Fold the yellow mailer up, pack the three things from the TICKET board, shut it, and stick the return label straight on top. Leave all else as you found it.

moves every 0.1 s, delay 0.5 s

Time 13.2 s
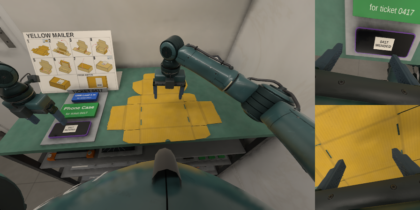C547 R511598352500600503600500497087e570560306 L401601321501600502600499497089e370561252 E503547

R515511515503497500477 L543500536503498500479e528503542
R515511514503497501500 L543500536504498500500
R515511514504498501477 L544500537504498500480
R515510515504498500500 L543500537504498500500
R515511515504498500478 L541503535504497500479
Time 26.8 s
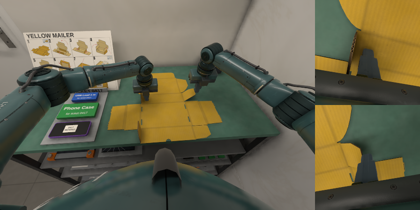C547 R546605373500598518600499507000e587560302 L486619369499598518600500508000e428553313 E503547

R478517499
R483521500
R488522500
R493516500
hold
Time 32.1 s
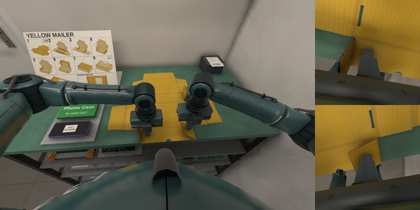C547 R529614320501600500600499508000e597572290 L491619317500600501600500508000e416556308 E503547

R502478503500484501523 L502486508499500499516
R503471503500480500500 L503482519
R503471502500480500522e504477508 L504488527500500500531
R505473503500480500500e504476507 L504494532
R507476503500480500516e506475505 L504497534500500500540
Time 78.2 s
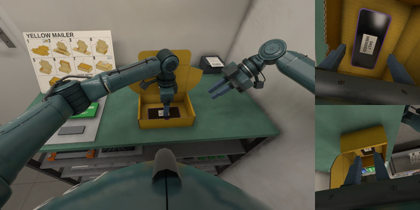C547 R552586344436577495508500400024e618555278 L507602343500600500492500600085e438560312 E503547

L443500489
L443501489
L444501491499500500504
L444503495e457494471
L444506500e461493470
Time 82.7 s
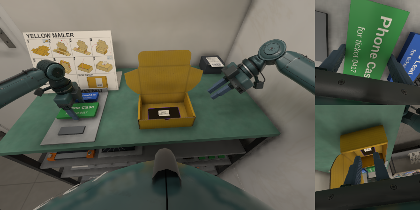C547 R552587344436577495508500400024e618555278 L410613345500600500493500600082e378556276 E503547

L553491486
L553491487500499500500
L554492490e526503527
L554495496
L555497502
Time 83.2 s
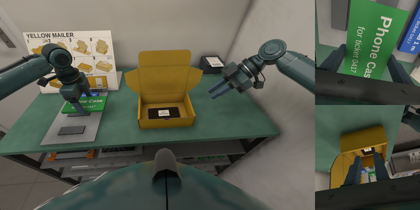C547 R552587344436577495508500400024e618555278 L430600340500600500493500600082e382555283 E503547

L555499507
L555499509500500500500
L555500510
L555501510
L555500510e549495518
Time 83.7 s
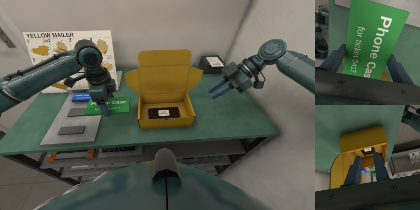C547 R552586344436577495508500400024e618555278 L458596335500600500492500600082e397558297 E503547

L554501509
L550505509
L543514508
L529528506
L516541503
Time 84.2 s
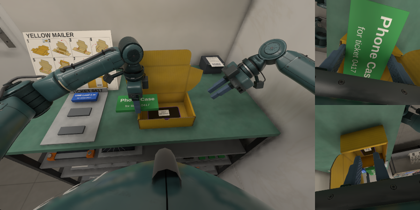C547 R552586344436577495508500400024e618555278 L487596340500600500492500600082e422558309 E503547

L505543501
L501536500e500513496
L500524500
L499513500
L499506500
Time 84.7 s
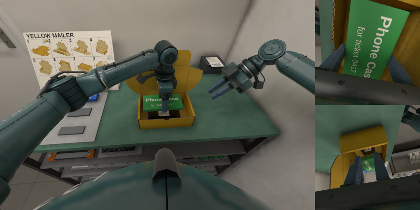C547 R552587344436577495508500400024e618555278 L508604343499600500492500600082e440562311 E503547

hold
hold
L500500500
hold
hold
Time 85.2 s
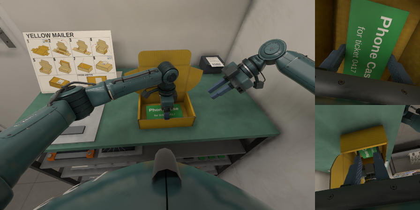C547 R552586344436577495508500400024e618555278 L509617344500600500492500600082e441566310 E503547

hold
L500500500500500500514
hold
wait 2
L500499500
L499486500
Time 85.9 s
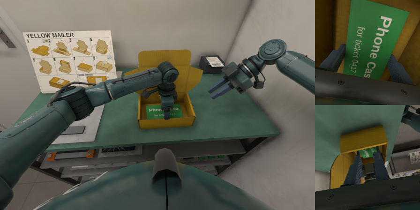C547 R552587344436577495508500400024e618555278 L509617344500600500493500600088e441566310 E503547

L499470500
L496458499
L491456498500500500497
L477465496
L463479493499500500497e464492498
L452490491
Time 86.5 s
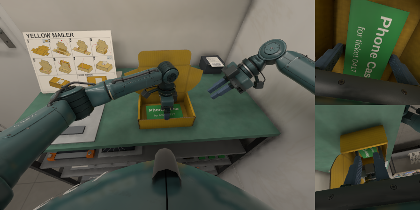C547 R552587344436577495508500400024e618555278 L509614343500600500492500600096e440563311 E503547

L448497490500500501497
L446500490
L445500490499500500497
L445500490499500500500
L445501491499500500497
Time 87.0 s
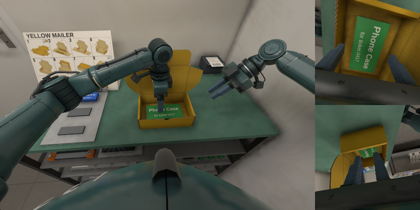C547 R552587344436577495508500400024e618555278 L498597341501600500492500600090e426558311 E503547

L446502497e458494474
L447503504500500500497e464492475
L450506515e473493479
L452508524500500500497
L454510530
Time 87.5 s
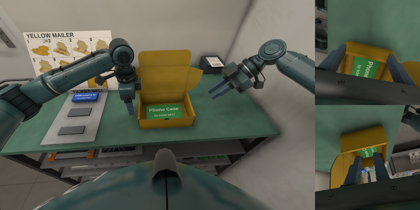C547 R552587344436577495508500400024e618555278 L469596336500600500492500600081e402559300 E503547

L455510532
L456510532
L456509532501500500496
L456509532
L456509532501499500497
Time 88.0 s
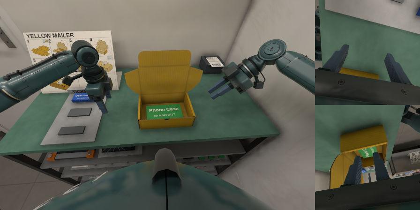C547 R552587344436577495508500400024e618555278 L443600343501600500492500600075e388557290 E503547

L462509528
L468507524
L481504515
L492501506
hold
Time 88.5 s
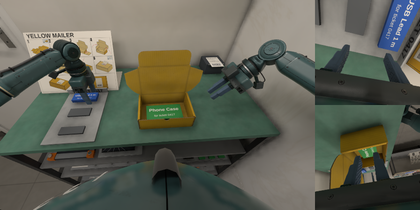C547 R552587344436577495508500400024e618555278 L419605359501600500492500600068e389556290 E503547

hold
L500507501500501501500
L498515502
L499522501500501500500e502505501
L499523500
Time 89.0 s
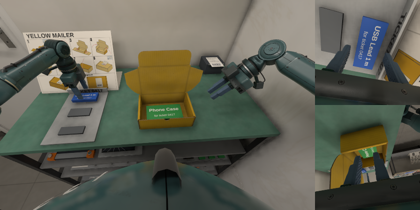C547 R552587344436577495508500400024e618555278 L408607367501600500492500600068e391556293 E503547

L500516500
hold
L500500500
L499499500500500500496
hold
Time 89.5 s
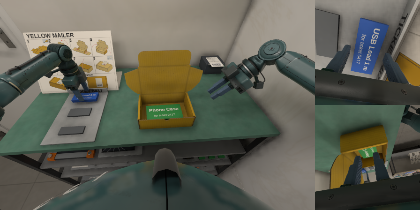C547 R552587344436577495508500400024e618555278 L407614368500600500493500600068e392557293 E503547

L500500500
L501500500500500500496
hold
L500500500500500500496
hold
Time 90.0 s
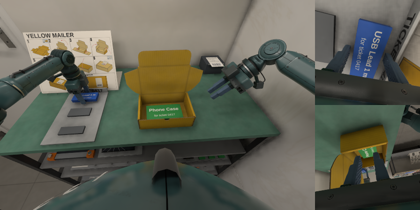C547 R552587344436577495508500400024e618555278 L407617368500600500493500600064e393558293 E503547

L500500500500500500496
hold
L500500500500500500496
hold
L500500500500500500496
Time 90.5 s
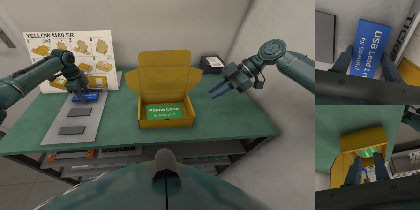C547 R552587344436577495508500400024e618555278 L407617368500600500493500600056e393558293 E503547

hold
hold
L504485499500500500506
L510470496
L521464488
L531470478
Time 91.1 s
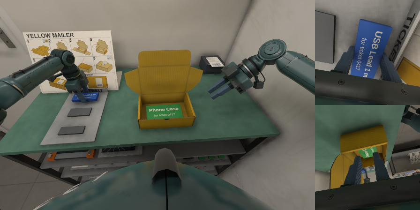C547 R552587344436577495508500400024e618555278 L407617368500600500493500600050e393558293 E503547

L539479469
L544487465499500500500e492499492
L545492463e495500495
L546493462e498500498
L546493462e502503501
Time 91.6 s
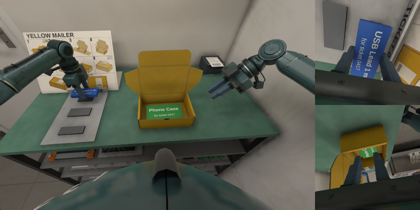C547 R552587344436577495508500400024e618555278 L415604363500600501493499600050e390555291 E503547

L547493464
L550494470
L553495479499500500500
L557497492
L558499503
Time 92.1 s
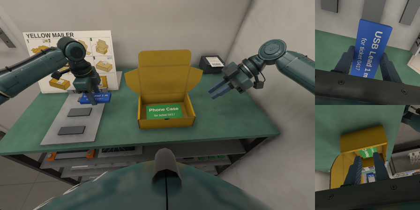C547 R552587344436577495508500400024e618555278 L438598345500600501493499600050e387555289 E503547

L558500509
L558500510e549499526
L558500510e550496523
L558500510
L557502510
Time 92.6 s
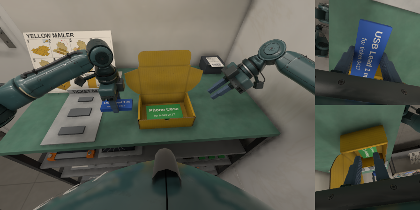C547 R552587344436577495508500400024e618555278 L466596336500600500493500600050e402559300 E503547

L554506510
L541520508
L526533505
L512539503
L504536501e502513496
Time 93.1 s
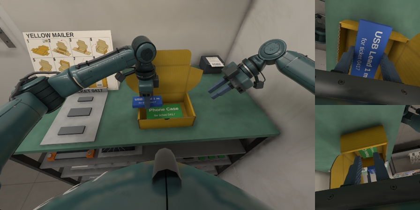C547 R552586344436577495508500400024e618555278 L496596341500600499493501600050e428558311 E503547

L500526500
L499515500
L499506500
L499505500500499500500
hold
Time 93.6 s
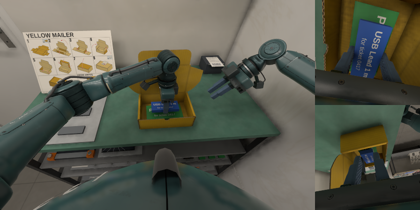C547 R552586344436577495508500400024e618555278 L509611344500600500493500600050e441563311 E503547

hold
L500500500500500500500
hold
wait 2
L500501500500500500514
hold
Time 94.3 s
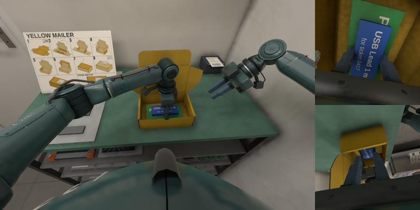C547 R552586344436577495508500400024e618555278 L509614344500600500493500600050e440564311 E503547

hold
hold
L500499500
L499486500
R500499500500500501500 L498470500
R499491506500500507500 L492461499500499498500
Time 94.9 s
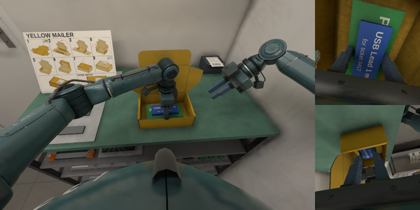C547 R552586344436577495508500400024e618555278 L509614344500600500493500600064e440564311 E503547

R497482515499500514500 L485462498501498495491
R496476520498500519500 L476471497503497491500
R495474521498500520503 L470482496504495486487
R494474520499501520500 L466491494504494483500e440511481
R492474519499501520500 L462494494505494482493
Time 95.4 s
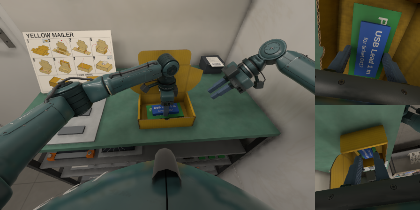C547 R551586344435576495508500400024e618555278 L509606343500600500493500600064e439560312 E503547

R490475518499501521500 L461495494505495483500
R488476518499500521500 L461496494505495483493
R486476517499500520500 L461496494505494482500
R484476516499501520503 L461496494505494482493
R483476515499501520500 L462496495505495482500
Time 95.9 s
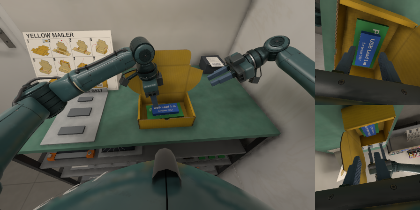C547 R549573353413550493507500400027e611558284 L494595342522597508484496599044e412563304 E503547

R484478515499500519500 L464495497505495482493
R489485510499500513500 L469495503505494482500
L475494510505494482493
L483494518505494482500
L490493526505494483495
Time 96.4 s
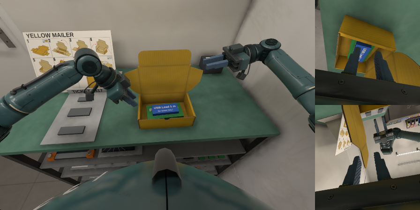C547 R542561362401515493507500400030e601563292 L474592339550584521473493596027e385567281 E503547

L496493533505494483500
L501493538505495482495
L503493538505495483500
L503494534505495485500
L502496522504496490500
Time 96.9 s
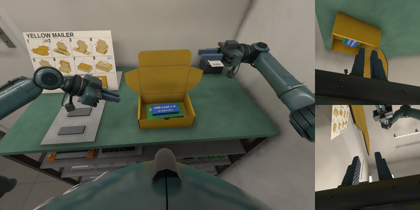C547 R538555365400500493507500400030e597564294 L460589343571562534461495592008e375565265 E503547

L501499509
hold
hold
R477500499500500500496e491511501 L500500500
R459500498
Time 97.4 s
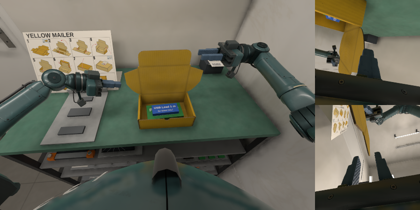C547 R538556365400500493507500400030e597564294 L460586361582536545452500588000e382575269 E503547

R465500498500500500483
R487499499
hold
hold
R500500500500500500487 L502500505
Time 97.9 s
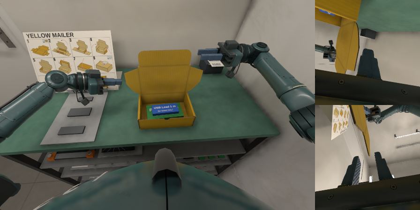C547 R532556365400500493507500400026e594567294 L460586362582534546451500587000e382576269 E503547

L507500513
L514500515e511502517
L520500510e510501515
L518500500500500500513
L511500491
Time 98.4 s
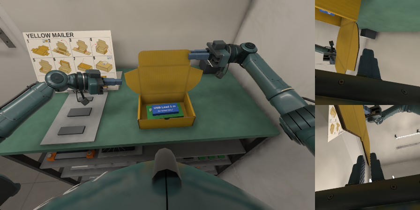C547 R527555364400500493507500400009e594568294 L460586362582534546451500587000e383576270 E503547

L506501486500503500523
L506500485500507500500
L510500486500511500518
L515500488500514500500
L520500493500515500518
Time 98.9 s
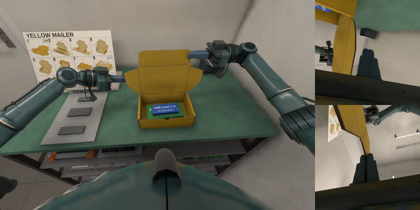C547 R527555364400500493507500400002e594568294 L468586366582534546451500587007e386577274 E503547

L523500498500515500500
L525500498500514499500
L526500494500513499500
L526500495500512500490
L525500500500510500500
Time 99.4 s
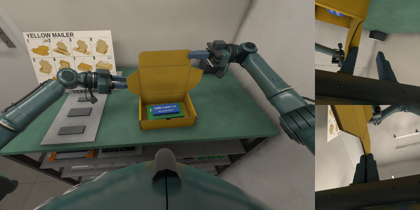C547 R527555364400500492508500400002e594568295 L472586360588534532466500594042e389578277 E503547

L522500506500506500480
L519500509
L513500508500500500483
L507500505
L503500503500500500490
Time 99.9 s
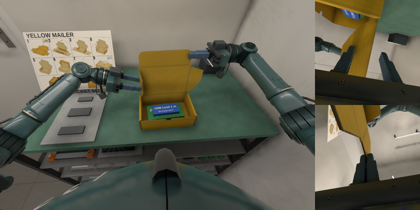C547 R527555364400500493507500400002e594568295 L484586358593534510489500599043e400580287 E503547

L501500503
L501500503
hold
hold
hold
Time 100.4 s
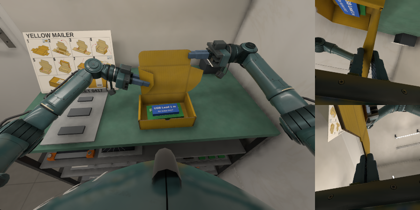C547 R527555364400500493507500400002e594568294 L491586361594534507493500600012e405580291 E503547

R499501497508500500500
R499501494516500501500
R499501492520499501500
R499502493521499501500
R499502493521500501500
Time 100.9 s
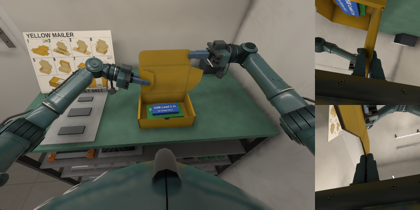C547 R527555365400500493507500400002e594568294 L492586361594534506494500600009e406580292 E503547

R499503493521500501500
R499504493521500501500
R499504493522500501500
R499505493522500501500
R499505494521500500500
